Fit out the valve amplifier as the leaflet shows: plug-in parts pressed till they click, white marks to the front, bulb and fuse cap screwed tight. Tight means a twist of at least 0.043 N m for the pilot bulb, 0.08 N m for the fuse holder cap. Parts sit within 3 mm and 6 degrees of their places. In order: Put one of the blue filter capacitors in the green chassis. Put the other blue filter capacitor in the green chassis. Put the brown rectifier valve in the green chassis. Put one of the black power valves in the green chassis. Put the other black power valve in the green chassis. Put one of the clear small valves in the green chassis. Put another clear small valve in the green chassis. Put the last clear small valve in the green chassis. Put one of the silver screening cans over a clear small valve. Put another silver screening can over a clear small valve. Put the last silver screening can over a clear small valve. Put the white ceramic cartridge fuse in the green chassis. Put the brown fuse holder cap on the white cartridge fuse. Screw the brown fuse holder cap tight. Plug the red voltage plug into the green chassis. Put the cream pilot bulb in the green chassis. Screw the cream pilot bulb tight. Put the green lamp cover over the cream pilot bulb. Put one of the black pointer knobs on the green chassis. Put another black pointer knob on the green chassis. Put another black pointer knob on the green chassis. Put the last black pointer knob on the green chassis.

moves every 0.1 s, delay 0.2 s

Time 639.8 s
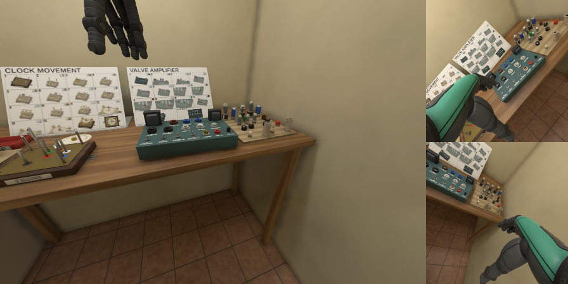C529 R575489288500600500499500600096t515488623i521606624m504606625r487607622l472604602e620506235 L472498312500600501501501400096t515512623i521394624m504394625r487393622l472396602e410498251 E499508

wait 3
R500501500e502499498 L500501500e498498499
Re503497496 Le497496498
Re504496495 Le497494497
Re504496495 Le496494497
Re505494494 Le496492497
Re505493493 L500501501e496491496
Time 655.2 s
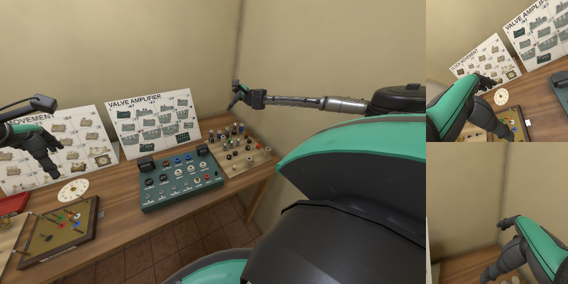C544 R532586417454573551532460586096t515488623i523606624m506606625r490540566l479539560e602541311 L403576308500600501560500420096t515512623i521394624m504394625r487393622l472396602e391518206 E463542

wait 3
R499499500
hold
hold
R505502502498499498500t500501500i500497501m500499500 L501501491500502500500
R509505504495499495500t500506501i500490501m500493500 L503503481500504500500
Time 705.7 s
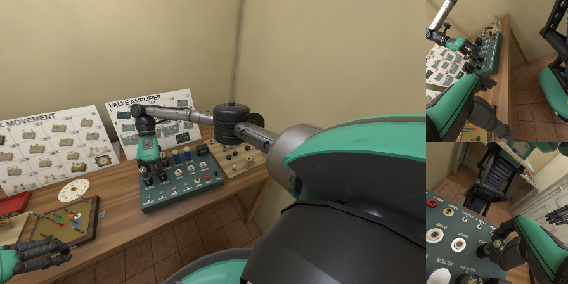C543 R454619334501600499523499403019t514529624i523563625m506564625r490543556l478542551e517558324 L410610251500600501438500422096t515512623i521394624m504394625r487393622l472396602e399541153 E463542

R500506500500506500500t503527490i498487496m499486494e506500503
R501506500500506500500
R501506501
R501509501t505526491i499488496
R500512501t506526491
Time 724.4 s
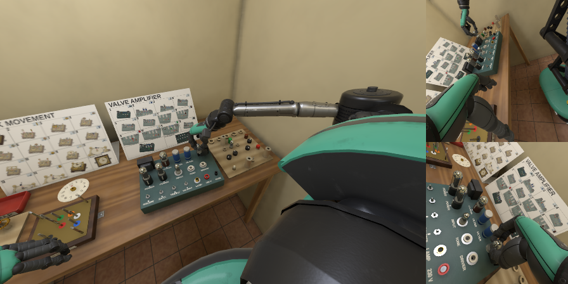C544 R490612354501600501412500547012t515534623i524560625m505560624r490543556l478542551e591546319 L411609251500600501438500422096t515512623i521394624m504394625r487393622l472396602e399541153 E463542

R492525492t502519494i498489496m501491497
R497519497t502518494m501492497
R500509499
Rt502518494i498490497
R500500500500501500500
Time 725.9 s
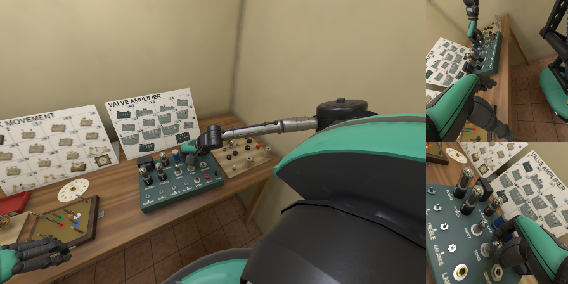C544 R483626346498600504417496555013t515533624i524560626m506561625r490543556l478542551e585554322 L411609251500600501438500422096t515512623i521394624m504394625r487393622l472396602e399541153 E463542

R501513501t504526489i497485494m499487494
hold
Rt504527489i497487495
hold
hold
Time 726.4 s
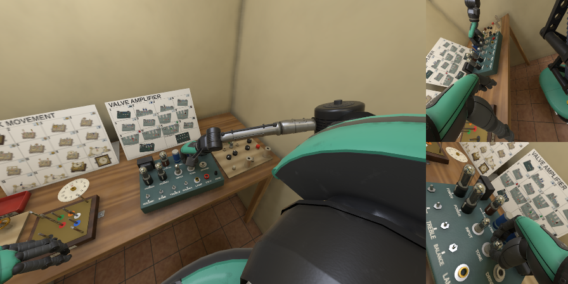C543 R482628346497600505417495555012t514533623i523559625m505560624r490543556l478542551e584555322 L410609251500600501438500422096t515512623i521394624m504394625r487393622l472396602e399541153 E463542

R501503501
R501499501
R500499501
hold
R500499500t503524491i498487495m500489495
hold
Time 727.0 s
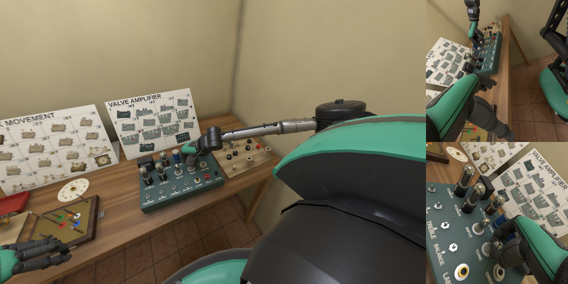C544 R483627346498600504417496555012t514533623i523560625m505560624r490543556l478542551e585555322 L411609251500600501438500422096t515512623i521394624m504394625r487393622l472396602e399541153 E463542

Rt502519493i499490496m500491496
R500500501t501507498i499497499m500497499
Rt500499500i499501500m500501500
Rt500499500i499501500m500501500
Rt500499500i500502500m500502500
Rt500498500i500502500m500502500
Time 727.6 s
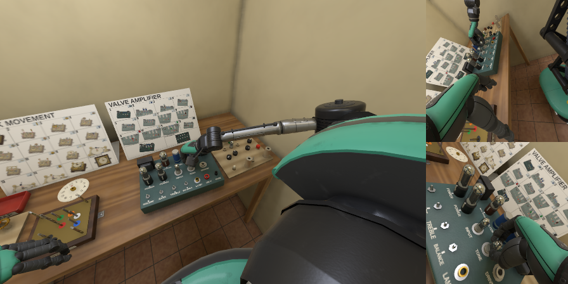C544 R483627346498600504417496555016t514531624i523562625m505562625r490543556l478542551e585555322 L411609251500600501438500422096t515512623i521394624m504394625r487393622l472396602e399541153 E463542

Rt500495500i500505500m500505500r500499501l500499501
Rt500495500i500505500m501504500r500499502
Rm501503500r500498506l501498505
R500499499t501498500i500503500m501503500r500499504
R502489500500502500500r500499507
R504479503500505500500l500500502
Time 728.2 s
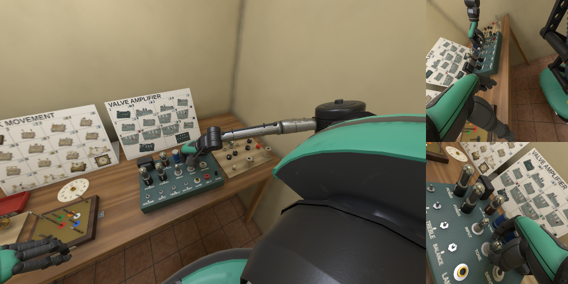C544 R483627346498600504417496555027t514526624i523568625m506567625r490542559l478540553e585555322 L411609251500600501438500422096t515512623i521394624m504394625r487393622l472396602e399541153 E463542

R510474510499513500500r500499503
R517475516499522500500r500500502l500500502
R526483523499529500500
R531492528499534499500l500500502
R535500532499537499500
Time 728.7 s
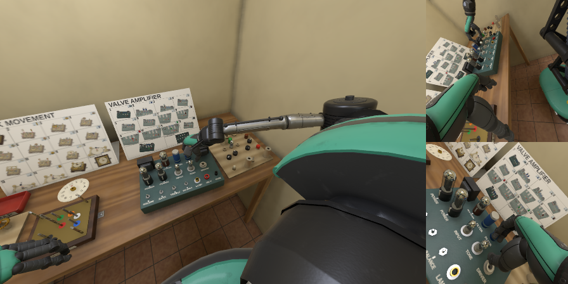C544 R487618350498600504428496569029t515525624i523570625m506569625r491540565l479539557e588551321 L411609251500600501438500422096t515512623i521394624m504394625r487393622l472396602e399541153 E463542

R536505533499539499500e499498501
R536508534500539499500
R536508534500539499500
R537509533499539500500
R537508533499539500500
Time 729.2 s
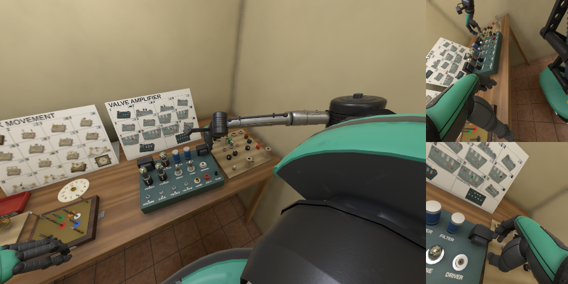C544 R505618366500600503486497599030t515525624i523570625m506569625r490541566l478539559e589550320 L411610251500600501438500422096t515512623i521394624m504394625r487393622l472396602e399541153 E463542

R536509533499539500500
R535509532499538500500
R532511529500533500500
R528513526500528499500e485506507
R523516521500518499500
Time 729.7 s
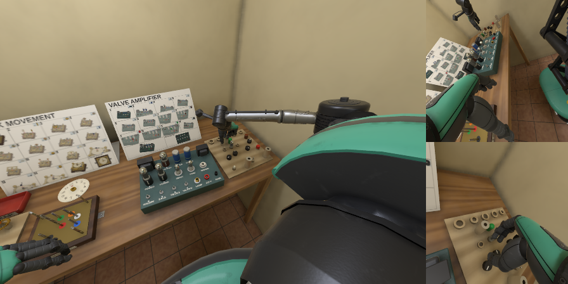C544 R524622382500600501553499585030t515525624i523570625m506569625r490541566l478539559e584554322 L411610251500600501438500422096t515512623i521394624m504394625r487393622l472396602e399541153 E463542

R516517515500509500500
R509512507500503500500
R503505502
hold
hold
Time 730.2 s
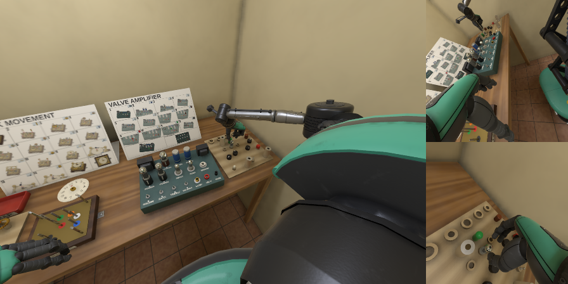C544 R534629392501600500575499566030t515525624i523570625m506569625r490541566l478539559e580556324 L411609251500600501438500422096t515512623i521394624m504394625r487393622l472396602e399541153 E463542

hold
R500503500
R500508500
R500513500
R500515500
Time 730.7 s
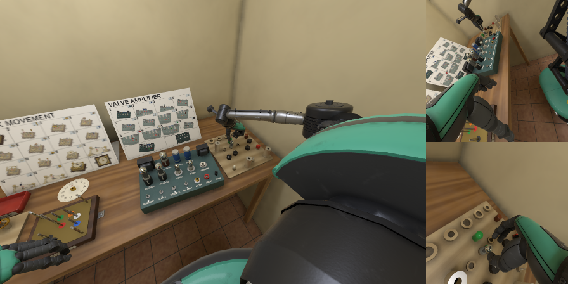C544 R534630392501600501575499566030t515525624i523570625m506569625r490541566l478539559e579557324 L411609251500600501438500422096t515512623i521394624m504394625r487393622l472396602e399541153 E463542

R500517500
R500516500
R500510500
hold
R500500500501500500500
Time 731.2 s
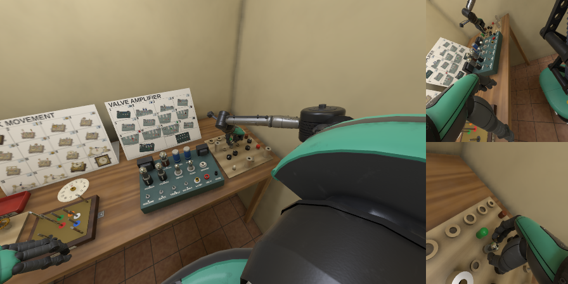C544 R534637392501600500575499567030t515525624i523570625m506569625r490541566l478539559e577560324 L411609251500600501438500422096t515512623i521394624m504394625r487393622l472396602e399541153 E463542

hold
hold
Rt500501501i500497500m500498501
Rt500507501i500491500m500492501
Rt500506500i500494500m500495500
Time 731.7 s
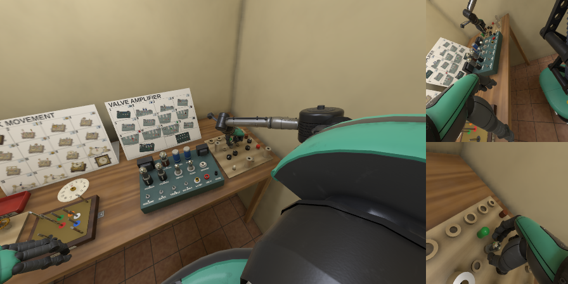C544 R535638392501600501575498566029t515525624i523569625m506569625r490541566l478539559e577560324 L411609251500600501438500422096t515512623i521394624m504394625r487393622l472396602e399541153 E463542

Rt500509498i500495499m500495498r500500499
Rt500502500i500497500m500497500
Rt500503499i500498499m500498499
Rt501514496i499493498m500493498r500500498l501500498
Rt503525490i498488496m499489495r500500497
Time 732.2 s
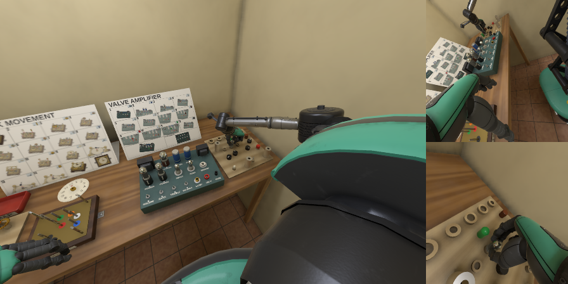C544 R535638392501600501575498567016t515531624i524562626m506562626r491541566l478539559e577560324 L411609251500600501438500422096t515512623i521394624m504394625r487393622l472396602e399541153 E463542

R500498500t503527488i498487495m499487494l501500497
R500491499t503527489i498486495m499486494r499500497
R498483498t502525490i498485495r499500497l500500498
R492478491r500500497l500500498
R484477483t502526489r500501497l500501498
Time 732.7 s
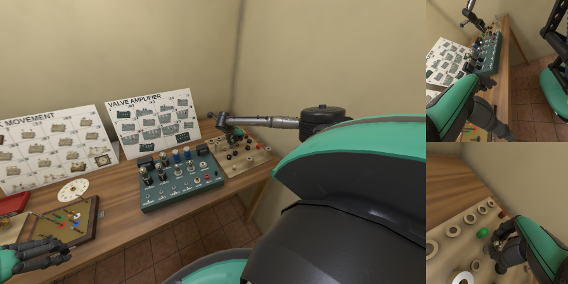C544 R534636392501600501575498567012t516534623i524560625m505561625r490541562l479539556e578560324 L411609251500600501438500422096t515512623i521394624m504394625r487393622l472396602e399541153 E463542

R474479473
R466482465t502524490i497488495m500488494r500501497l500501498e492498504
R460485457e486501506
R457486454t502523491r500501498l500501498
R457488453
